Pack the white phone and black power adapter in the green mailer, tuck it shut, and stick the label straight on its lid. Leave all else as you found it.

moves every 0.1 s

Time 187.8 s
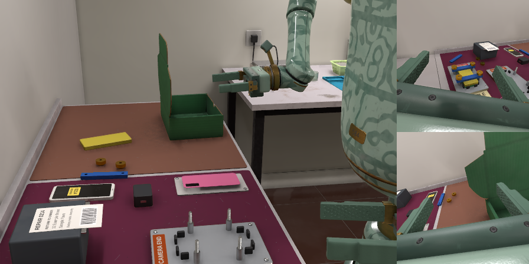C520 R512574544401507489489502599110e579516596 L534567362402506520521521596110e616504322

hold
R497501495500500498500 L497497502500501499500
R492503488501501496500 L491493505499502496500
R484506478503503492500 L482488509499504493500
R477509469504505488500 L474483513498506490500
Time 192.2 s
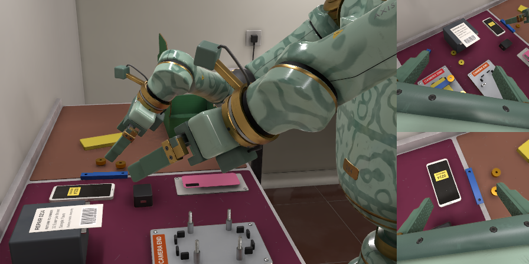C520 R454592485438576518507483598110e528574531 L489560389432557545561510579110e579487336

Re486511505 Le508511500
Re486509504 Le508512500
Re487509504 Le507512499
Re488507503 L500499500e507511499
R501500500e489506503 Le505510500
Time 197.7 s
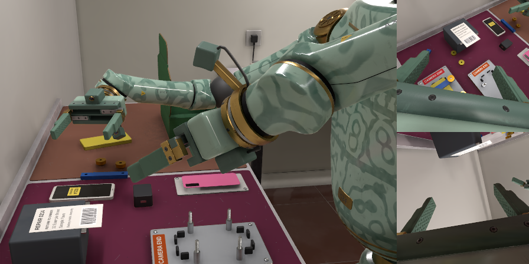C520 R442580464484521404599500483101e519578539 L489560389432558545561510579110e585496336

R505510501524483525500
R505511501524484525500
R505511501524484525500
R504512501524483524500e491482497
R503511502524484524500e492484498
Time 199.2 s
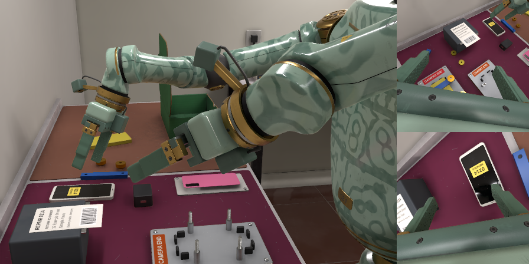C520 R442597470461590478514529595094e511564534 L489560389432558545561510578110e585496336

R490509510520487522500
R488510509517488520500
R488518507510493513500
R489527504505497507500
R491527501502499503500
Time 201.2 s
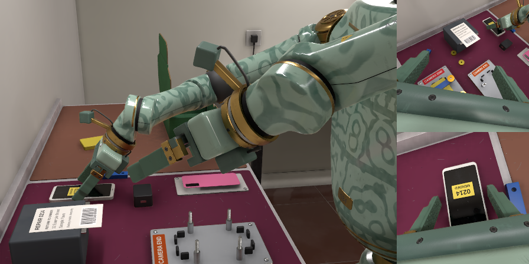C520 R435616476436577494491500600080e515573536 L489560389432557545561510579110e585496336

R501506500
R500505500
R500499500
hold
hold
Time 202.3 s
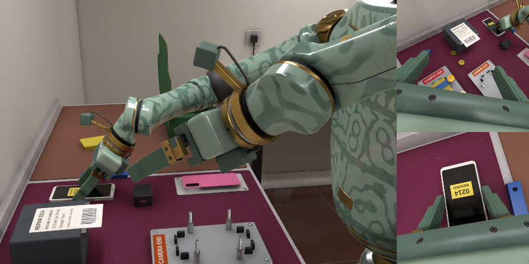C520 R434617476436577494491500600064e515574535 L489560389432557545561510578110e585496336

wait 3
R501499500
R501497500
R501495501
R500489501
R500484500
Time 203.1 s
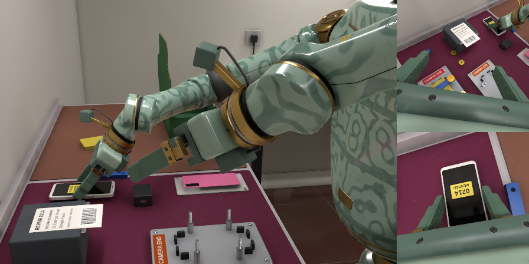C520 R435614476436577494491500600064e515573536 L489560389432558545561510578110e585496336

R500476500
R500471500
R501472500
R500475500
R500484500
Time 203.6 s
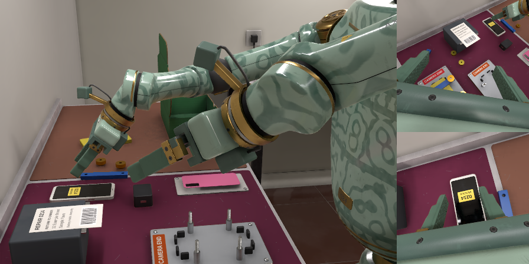C520 R435601476436577494491500600054e513568537 L489560389432557545561510578110e585496336

hold
hold
hold
R502503501500499500528
R504507501
R504512501
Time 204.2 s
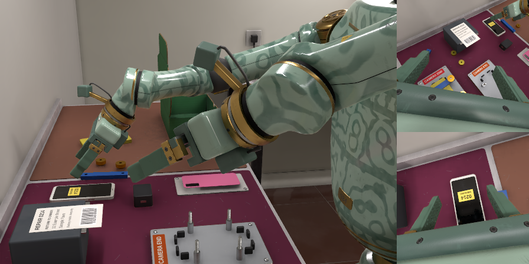C520 R435602476436577493490500599082e513568537 L489560389432558545561510578110e585496336

R502515501
R500517501
R500519500
R501517500
R501515500
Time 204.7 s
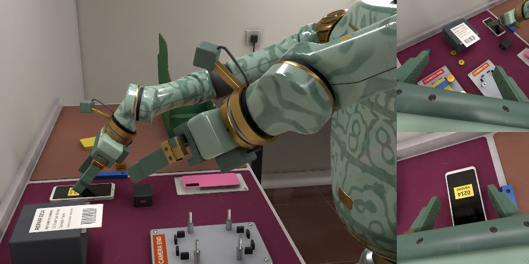C520 R435611476436577493490500599082e515572537 L489560389432558545561510579110e585496336

R501513500
R501511500
R501509500
R500507500
R500505500
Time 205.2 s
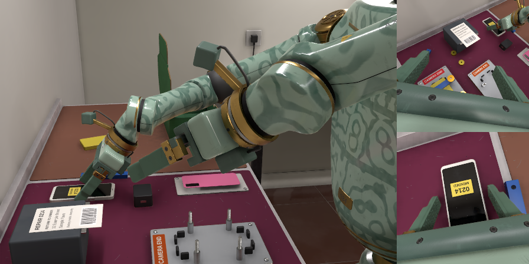C520 R435617476436577493490500599082e515574536 L489560389432558545561510578110e585496336

hold
hold
hold
R501502500500500500470
hold
hold
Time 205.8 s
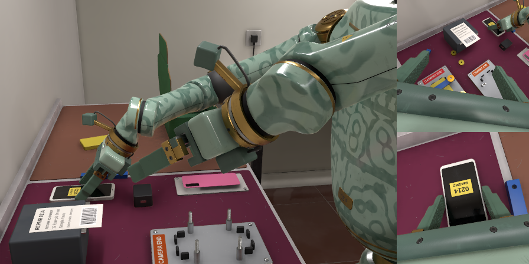C520 R436617476436576493490500599064e516574536 L489560389432557545561510578110e585496336

R500502501
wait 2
R500500501
R500497501
R500491501
R500484500
R501478500
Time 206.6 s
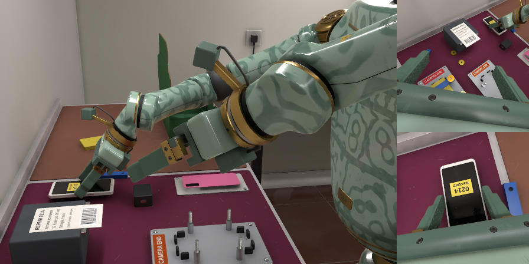C520 R436613476436577493490500599064e515573537 L489560389432558545561510578110e585496336

R501473500
R500470500
R500472500
R500481500
hold
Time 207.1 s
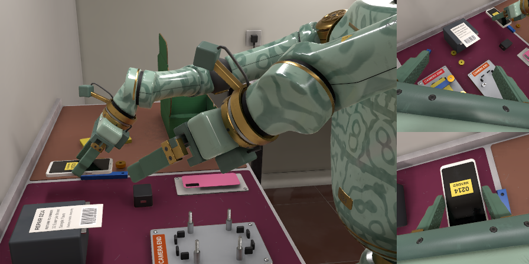C520 R436602476436577493490500599064e513568538 L489560389432557545561510578110e585496336

hold
hold
R500490500
R499479500500501500500
R497464500500502499500
R496455500500503499500
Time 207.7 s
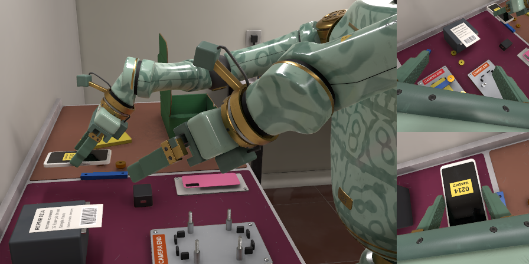C520 R435594476436577494491500600064e512564537 L489560389432558545561510578110e585496336

R495447499500504499500
R495445499500504499500
R495444500499504499500
R494444500499504500500
R495445500500505500500
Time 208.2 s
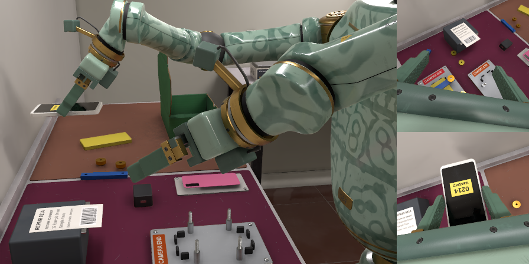C520 R432566476438578498498501600064e507549531 L489560389432558545561510579110e585496336

R496443500500505500500
R498444504500505499500
R502446511500505499500
R509453523499506499500
R516462534499506499500
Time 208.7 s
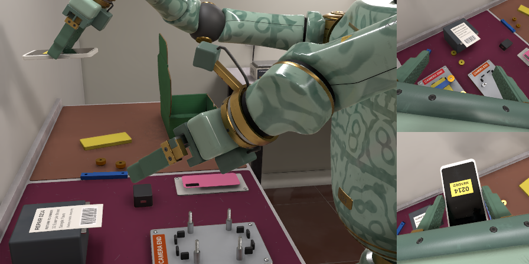C520 R432539480439579503507502600064e506532526 L489560389432557545561510579110e585496336

R522475543500506498500
R526487547500506498500
R528495550500506498500
R529499550500506498500
R529500549500506498500
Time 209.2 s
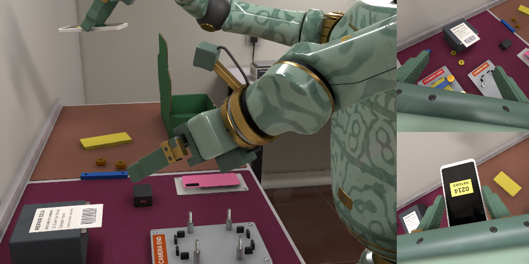C520 R445531504442581509518502598064e512529547 L489560389432557546561510578110e585496336

R529501550500506498500
R529501550499506498500
R529501550499506498500
R529501550500505498500
R530501550500505498500
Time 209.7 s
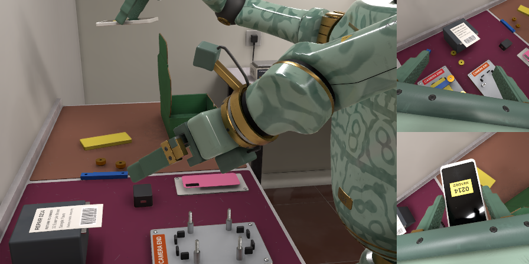C520 R460531529444582513527503596064e525528569 L489560389432557546561510578110e585496336

R530501550500506498500
R530500550500506498500
R530501550500506498500
R530501550499506498500
R529501549499505498500
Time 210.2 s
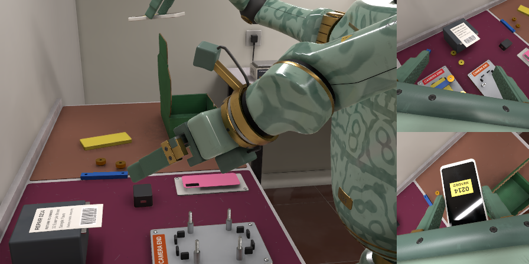C520 R475532555448583518537503593064e544530585 L489560389432557545561510578110e585496336

R529500550500505498500
R529501549500506498500
R529503549500507498500
R527511546500507498500
R524521544500508498500
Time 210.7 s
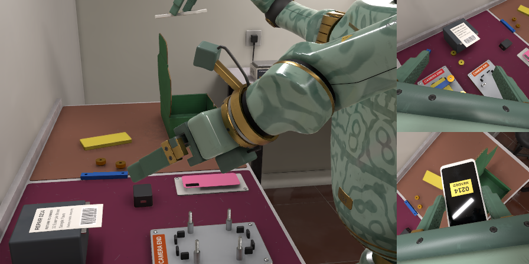C520 R490534580453585522547503588064e564534593 L489560389432557545561510578110e585496336

R517534536499509497500
R510544525499509497500
R503551513500509498500
R498553505500509498500
R495554500499508498500e506504501
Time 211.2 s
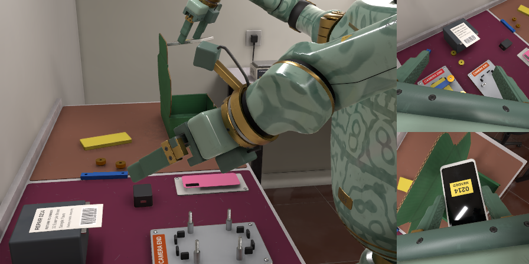C520 R494557592461587529560501580064e579538596 L489560389432558545561510578110e585496336

R495554498499508498500e502506501
R495553498499507499500
R495550498499507499500
R496544498499505499500
R497536498500503499500
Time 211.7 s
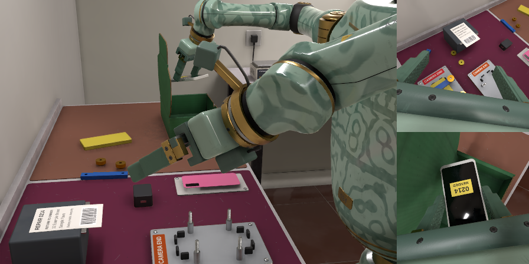C520 R491584591467589532570500571064e578539596 L489560389432558545561510578110e585496336

R499528499
R500521499500501500500
R501510499
R501503499
hold
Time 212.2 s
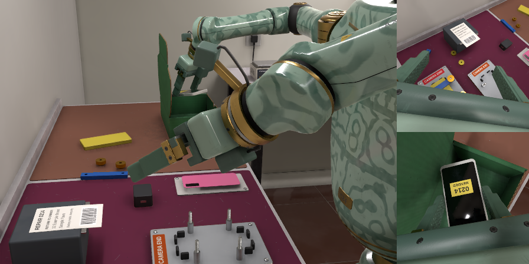C520 R491594591468589532571500570064e577539596 L489560389432558545561510578110e585496336

hold
R503506499500501500500
R505514499500502500500
R504524499
R502529499
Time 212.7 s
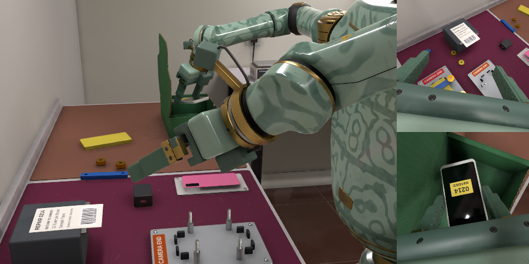C520 R492601591469589533572500569064e577540596 L489560389432558545561510578110e585496336

R501530500
R501528500500500500510
R501521500
R501514499
R501510500
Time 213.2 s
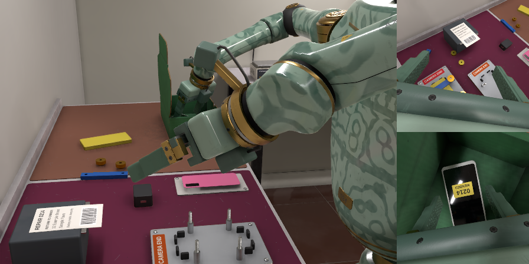C520 R492613591469589533572500569074e574540596 L489560389432557545561510578110e585496336

R500510500
R500509500500500500490
R501508500
R501505500
hold
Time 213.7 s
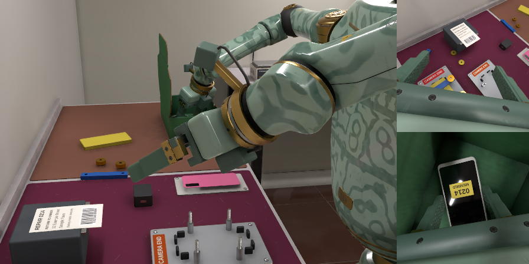C520 R492617591469589533572500569065e572541595 L489560389432557545561510578110e585496336

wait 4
R500500500500500500509
hold
hold
hold
R500497500
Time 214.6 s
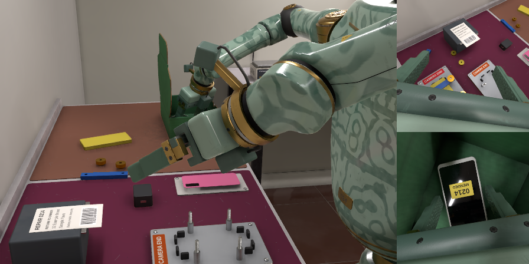C520 R492617591469589533572500569074e572541595 L489560389432557545561510578110e585496336

R500492500
R500483500
R501472500
R501464500e511499502
R500460499e510500502
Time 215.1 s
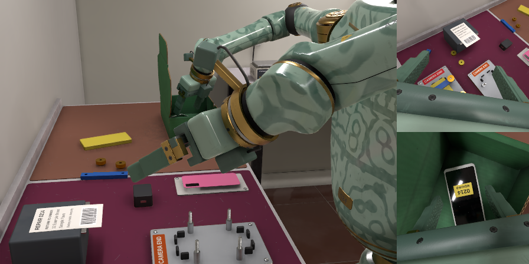C520 R492606591469589533572500569074e576540596 L489560389432557545561510578110e585496336

R501464490500497501500e506500500
R503473475501494502500e503499500
R505484461501491502500
R505494451501488503500
R505500447501487504500
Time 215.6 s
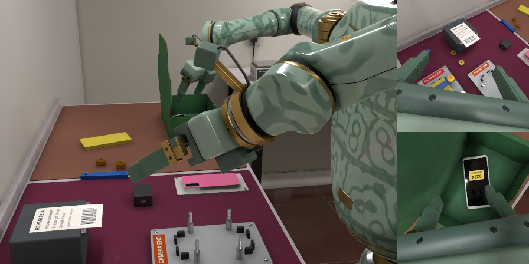C520 R494594576462587530563501578074e577540596 L489560389432558545561510579110e585496336

R506502445501487504500
R506502444501487503500
R504501443500487503500
R500501444500487504504
R498501443501487504500
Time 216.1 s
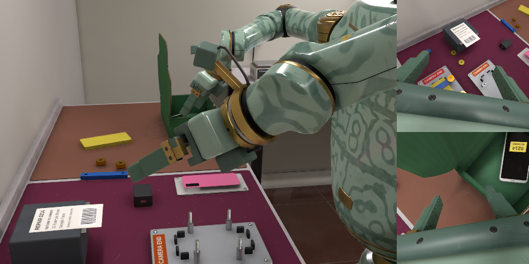C520 R495595547450584521543503590078e564541594 L489560389432558545561510579110e585496336

R495501444501487503504e454506485
R492501445501487503500e451504479
R489501446501488504500
R487501445501488504500
R485501446501488503500
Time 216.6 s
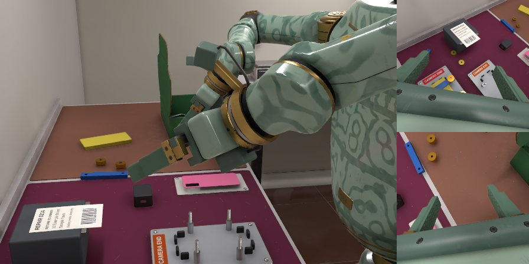C520 R490596518441580511522503598082e538545582 L489560389432558545561510579110e585496336

R483501447500488503500
R482501447500489503500
R480500448500489503500
R480500449501489503500
R479500448501488504500
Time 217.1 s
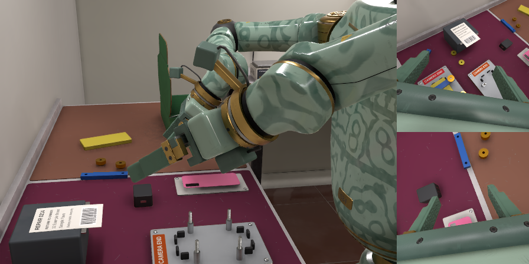C520 R480596490436577500502501600082e519548562 L489560389432558545561510579110e585496336

R479501450500489504500
R480504453500490503500
R482511462500492503500
R484519474500494502500
R487523486e498511488
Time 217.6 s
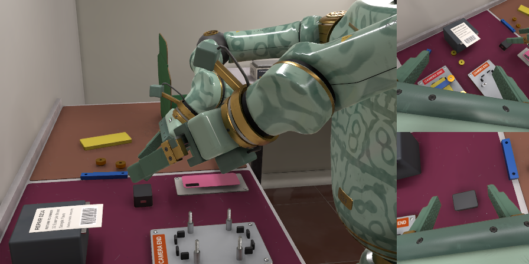C520 R470601468433574491486500599082e511553545 L489560389432558545561510579110e585496336

R491522495
R495516500
hold
R499501501
hold
hold
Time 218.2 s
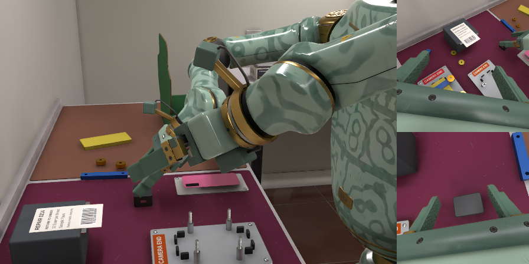C520 R467608467433573490485500599082e511556543 L489560389432558545561510578110e585495336

R503505503500500500496
R504511504500501500500
R504514504
R502512502
R501512501
